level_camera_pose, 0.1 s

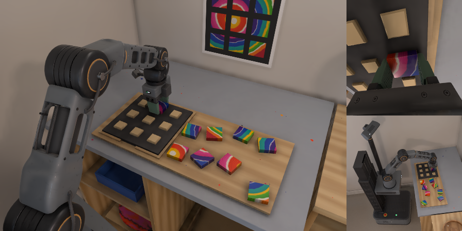R -79 592 757, 0 100 0, 51 0 86, 49. Base. Camera 636, -3 65 76, 100 5 0
R480648439500600500551500586049 B500500500

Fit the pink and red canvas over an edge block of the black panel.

R480650439500600500551500586042
